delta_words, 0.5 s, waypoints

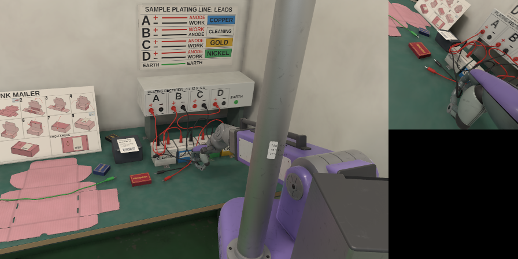R 56 757 1095, -5 100 -7, -61 2 79, 0, tips 17 41 104, 20 50 102, 7 33 70, -8 28 64, -17 31 56. Base. Camera 819, 3 47 88, 100 -5 0

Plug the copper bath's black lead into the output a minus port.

R right 63 up 5 away 31 ccw 21 open 1t502509494i502493494m500500500r500500499l501500502 B500500500
